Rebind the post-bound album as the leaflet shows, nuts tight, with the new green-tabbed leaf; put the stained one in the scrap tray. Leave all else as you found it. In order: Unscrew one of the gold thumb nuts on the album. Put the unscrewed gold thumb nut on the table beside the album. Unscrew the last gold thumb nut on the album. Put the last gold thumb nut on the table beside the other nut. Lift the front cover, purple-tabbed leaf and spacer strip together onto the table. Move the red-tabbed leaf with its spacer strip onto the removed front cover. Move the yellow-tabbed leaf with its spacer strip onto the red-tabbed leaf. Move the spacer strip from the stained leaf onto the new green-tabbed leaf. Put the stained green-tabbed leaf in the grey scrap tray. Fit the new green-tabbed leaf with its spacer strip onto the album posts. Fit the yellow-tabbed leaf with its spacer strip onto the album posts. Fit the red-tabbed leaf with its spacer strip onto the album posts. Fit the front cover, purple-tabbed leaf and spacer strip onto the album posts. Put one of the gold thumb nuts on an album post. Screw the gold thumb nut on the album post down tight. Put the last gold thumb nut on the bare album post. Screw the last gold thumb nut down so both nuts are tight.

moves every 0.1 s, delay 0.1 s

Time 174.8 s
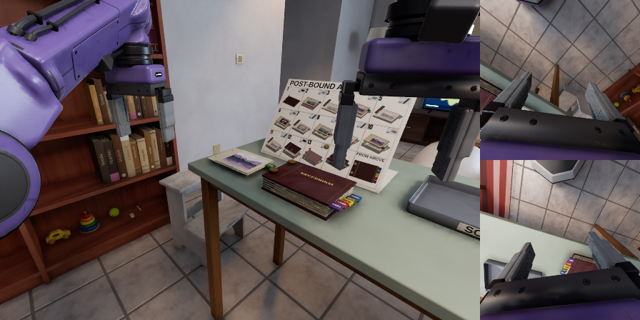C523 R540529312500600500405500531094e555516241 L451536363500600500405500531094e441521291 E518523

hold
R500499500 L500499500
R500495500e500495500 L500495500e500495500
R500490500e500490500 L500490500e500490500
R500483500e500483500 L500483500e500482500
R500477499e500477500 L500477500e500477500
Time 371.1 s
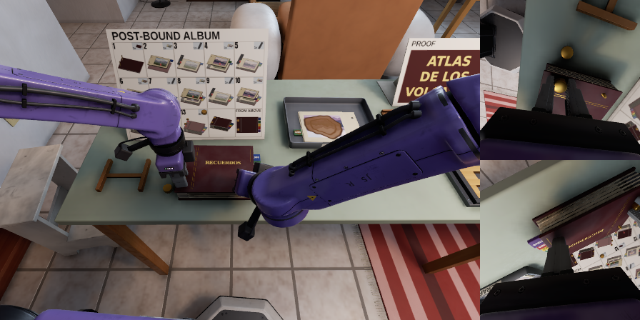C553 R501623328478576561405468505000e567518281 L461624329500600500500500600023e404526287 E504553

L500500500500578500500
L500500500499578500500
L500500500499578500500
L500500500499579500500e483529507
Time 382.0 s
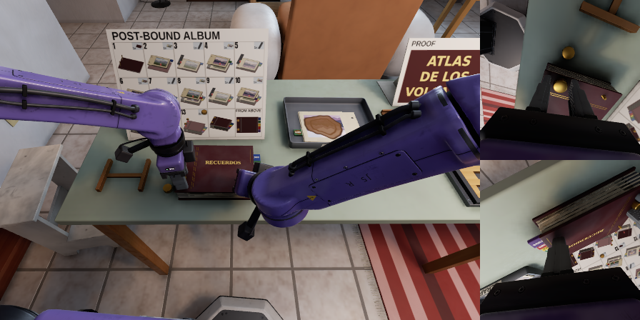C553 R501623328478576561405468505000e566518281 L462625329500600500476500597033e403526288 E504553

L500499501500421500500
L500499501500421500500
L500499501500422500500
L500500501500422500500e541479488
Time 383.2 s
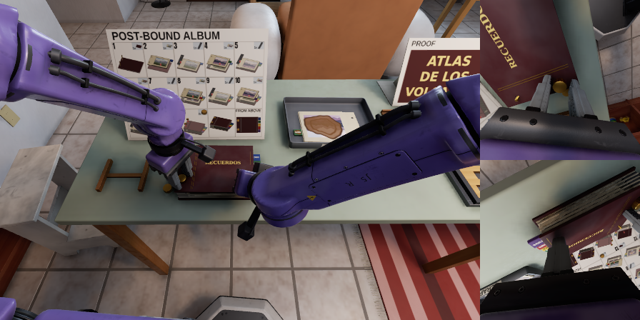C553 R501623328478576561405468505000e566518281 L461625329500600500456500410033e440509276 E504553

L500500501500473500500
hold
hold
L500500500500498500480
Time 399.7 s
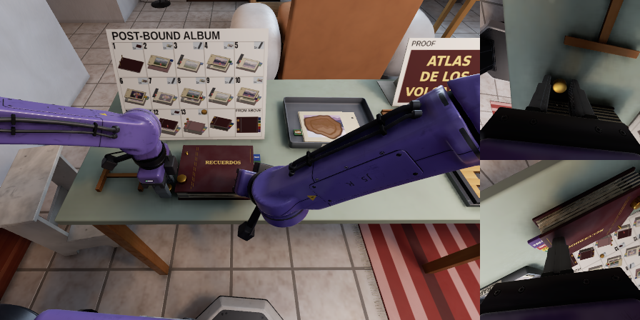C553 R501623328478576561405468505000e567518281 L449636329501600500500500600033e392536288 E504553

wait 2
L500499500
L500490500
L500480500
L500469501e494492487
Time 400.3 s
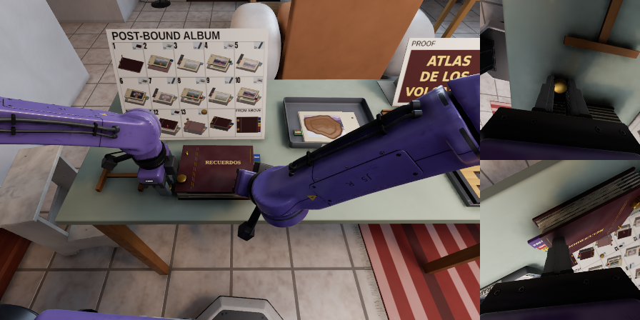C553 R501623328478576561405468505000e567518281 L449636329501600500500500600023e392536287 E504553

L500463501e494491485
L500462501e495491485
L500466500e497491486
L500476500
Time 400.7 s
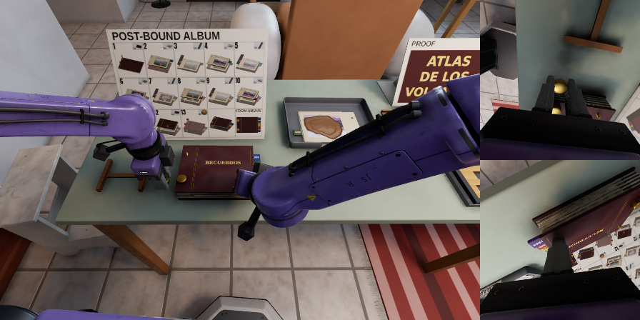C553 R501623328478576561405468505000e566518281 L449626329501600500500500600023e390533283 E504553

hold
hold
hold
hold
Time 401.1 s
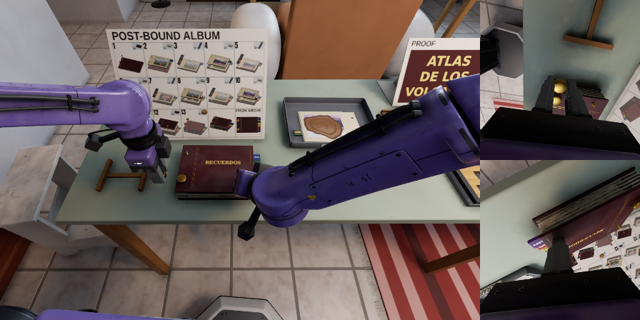C553 R501623328478576561405468505000e566518281 L449620329501600500500500600023e390531280 E504553

L502500503500489500500
L503500506500477500500
L505500510500461500500
L507500512500449500500e526480505
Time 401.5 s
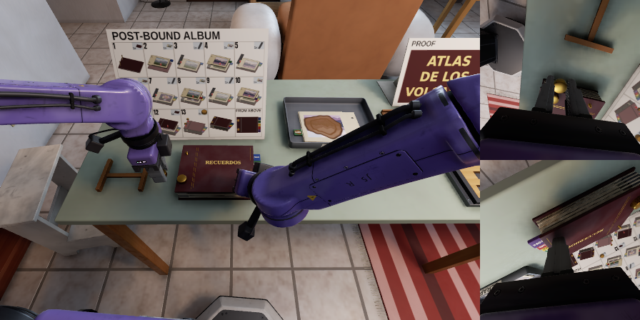C553 R501623328478576561405468505000e567518281 L450620330500600500488500599023e391530281 E504553

L508500514500440500500e531478505
L509500515500435500500e535477505
L509500516500432500500e539477504
L509500516500430500500e542478504
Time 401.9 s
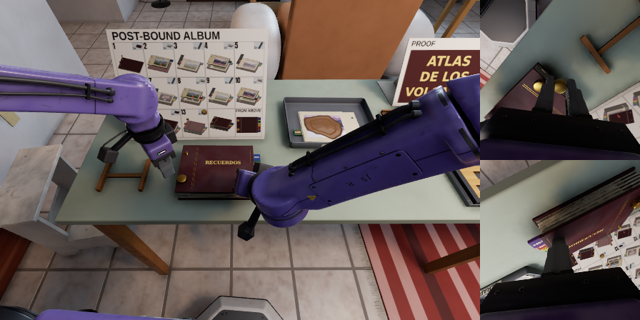C553 R501623328478576561405468505000e566518281 L452620334500600500433500575023e400524282 E504553

L509499517500430500500e543480503
L509500516500430500500e544482503
L508500517500430500500e545485502
L509500517500430500500e545487502
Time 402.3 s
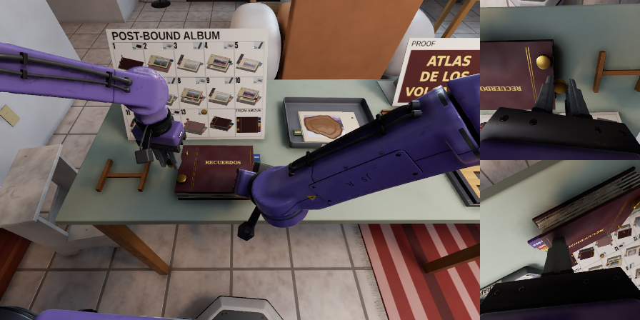C553 R501623328478576561405468505000e566518281 L455620339500600500401500511023e412517283 E504553

L509500517500429500500e545490502
L509499517500429500500
L509500517500429500500
L509500516500430500500
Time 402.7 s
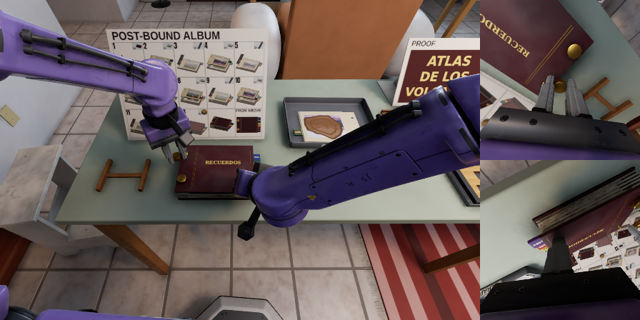C553 R501623328478576561405468505000e566518281 L458620343500600499419500441023e426514284 E504553

L509500516501432500500
L509500515501435500500e538502501
L507500513501443500500
L506501510500453500500
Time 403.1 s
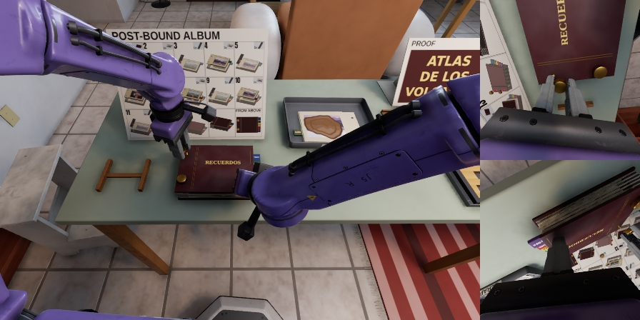C553 R501623328478576561405468505000e566518281 L460619348500600500476500403023e440513284 E504553

L504503508500467500500
L503506505500480500500
L502506504500490500500
hold
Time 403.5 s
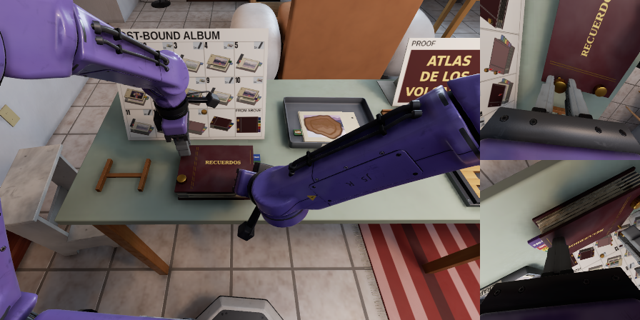C553 R501623328478576561405468505000e566518281 L462620350500600500512500401023e446515285 E504553

hold
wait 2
L500502500
L499503500
L499505500
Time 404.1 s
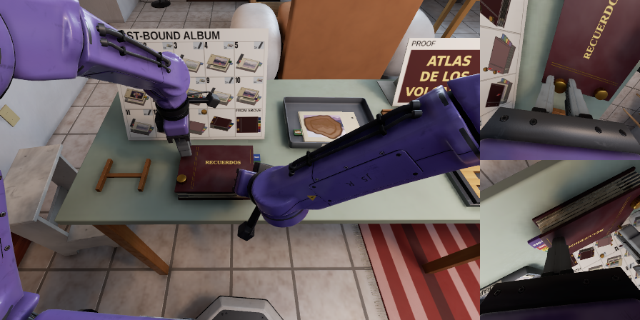C553 R501623328478576561405468505000e567518281 L462621350500600500514500401023e447515286 E504553

L499507500
L500508500
L500508500
hold
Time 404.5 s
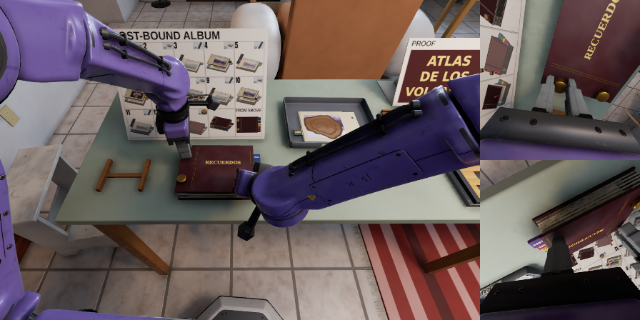C553 R501623328478576561405468505000e567518281 L462623350500600500514500401023e447516286 E504553

hold
hold
L500502500500523500500
L500502500500546500500
L500502500500567500500
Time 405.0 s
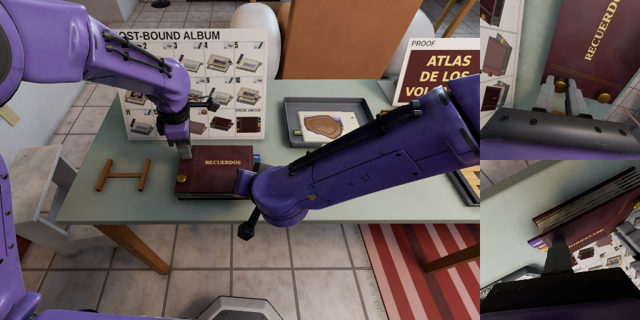C553 R501623328478576561405468505000e566518281 L462624350500600500511500401023e447516287 E504553

L500502500500576500500e461504509
L499502500500580500500
L499502500500581500500
L499502500500581500500
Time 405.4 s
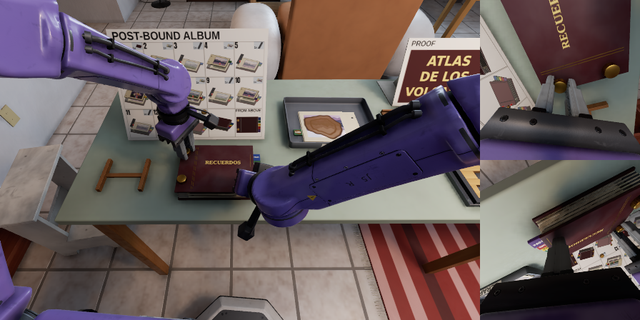C553 R501623329478576561405468505000e566518281 L461624350500600500443500418023e437517289 E504553

L499502500500581500500e456515511
L499502500499581500500
L499502500499581500500
L499502500499581500500
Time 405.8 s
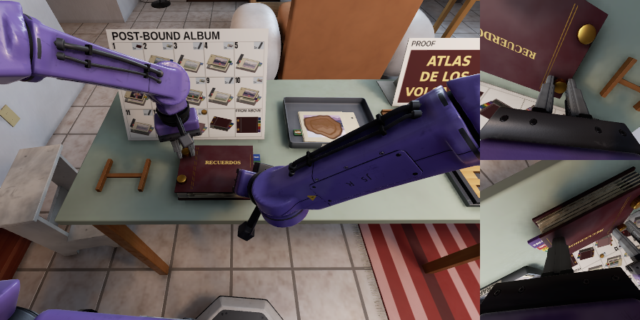C553 R501623328478576561405468505000e566518281 L461624350500600501401500486023e425520292 E504553

L499501501499581500500e462525510
L499501501500582500500
L499501501500582500500
L499501501500582500500e470529508
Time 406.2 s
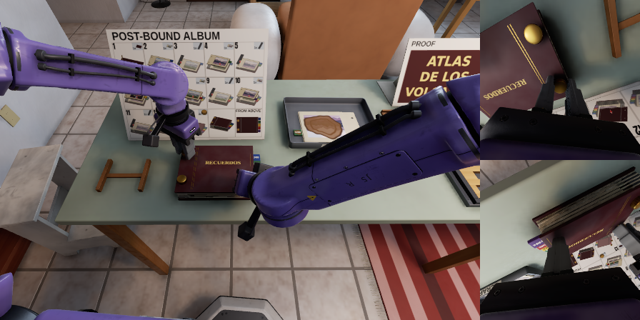C553 R501623328478576561405468505000e567518281 L461624350500600500424500564023e414527295 E504553

L499501501500581500500
L499501501500581500500
L500501501500581500500e478529507
L500501502500581500500
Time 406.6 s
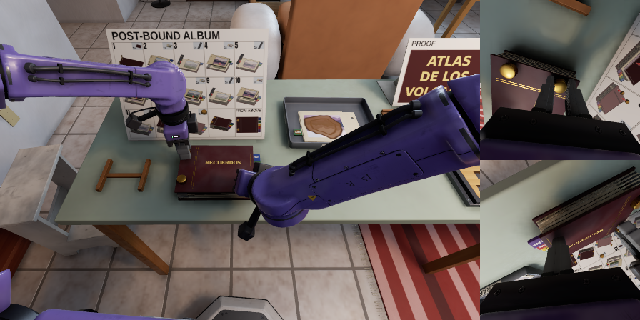C553 R501623328478576561405468505000e567518281 L461624350500600500497500600023e406535297 E504553

L500501502500581500500
L500501501500581500500e485526505
L500501501500581500500
L500501501500581500500
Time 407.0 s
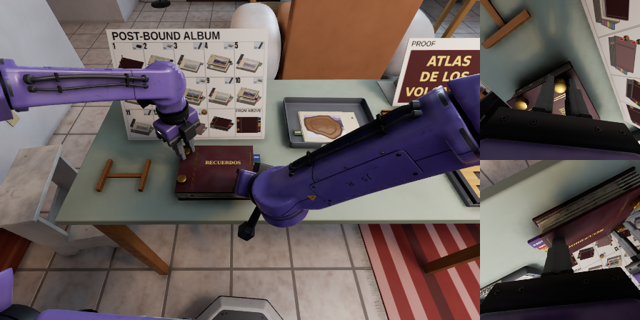C553 R501623328478576561405468505000e567518281 L461624350500600500572500569023e400543299 E504553

L500501501500581500500e489525504
L501501501500581500500
L501501501500577500500
L500501501500558500500
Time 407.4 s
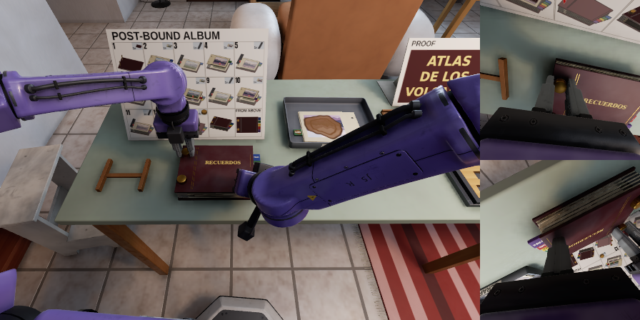C553 R501623328478576561405468505000e567518281 L461624350500600500600500492023e397550300 E504553

hold
hold
hold
L500501501500502500500
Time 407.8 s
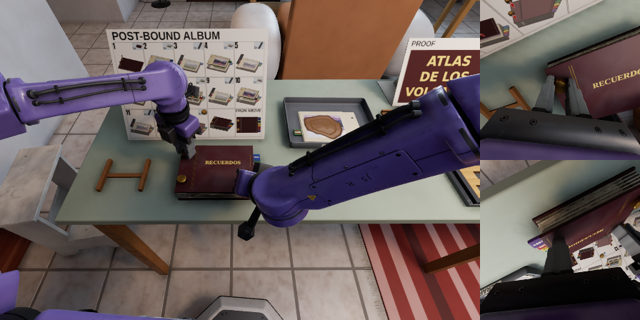C553 R501623329478576561405468505000e566518281 L461624350500600500584500446023e396553301 E504553

hold
hold
L500501501500500500515
L500501501500500500510
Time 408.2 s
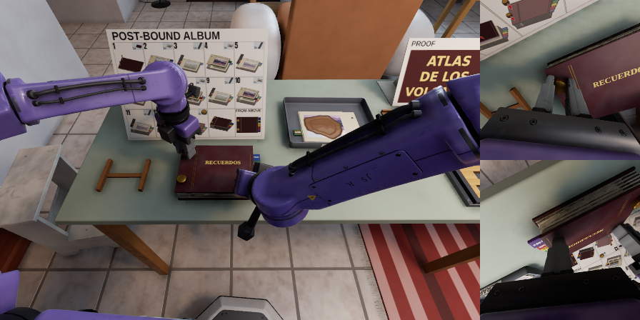C553 R501623329478576561405468505000e566518281 L461624350500600500583500445023e396553301 E504553

hold
hold
L500500500500496500500
L500500500500477500500e500497499
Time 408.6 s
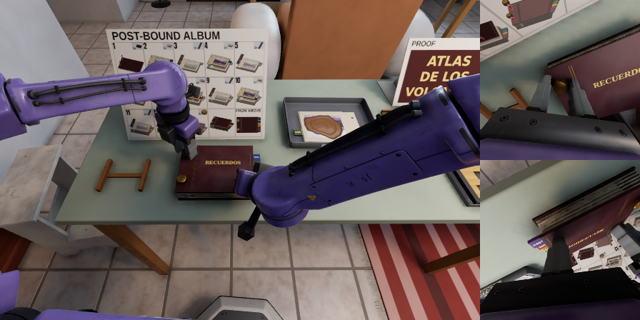C553 R501623328478576561405468505000e567518281 L461624351500600500583500445033e396553301 E504553

L500500500500455500500
L500500501500437500500
L500500501500427500500e508481498
L500500501500423500500
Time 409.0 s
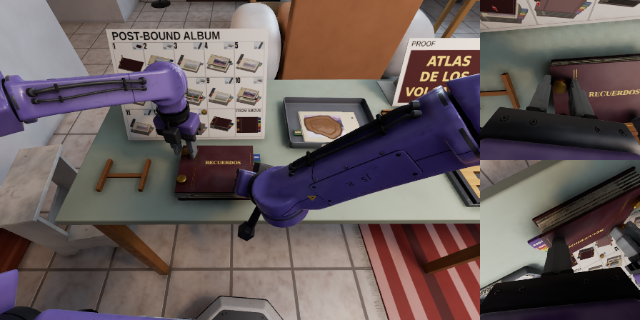C553 R501623328478576561405468505000e567518281 L461624350500600500599500484033e397551300 E504553

L500500501500422500500
L500500501500421500500e511478496
L500500501500421500500
L500500501500421500500
